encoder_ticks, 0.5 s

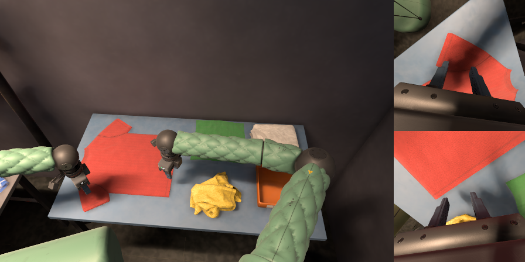R joints 80 32 -96 113 77 -83 13, 656 -15 80, 0 0 -100, 93 -36 0, 45. L joints 98 68 -119 132 78 -73 20, 545 323 96, 0 0 -100, 71 71 0, 45. Torso joints 681. Base. Camera 57 -187 1097, 63 7 -77, 10 -100 -1
2954,2417,960,3331,2924,1102,2192,45,3168,2825,698,3548,2933,1222,2273,45,681,0,0,2048

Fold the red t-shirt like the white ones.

2947,2395,918,3389,2890,1124,2070,38,3138,2791,660,3566,2873,1259,2204,39,681,0,0,2048
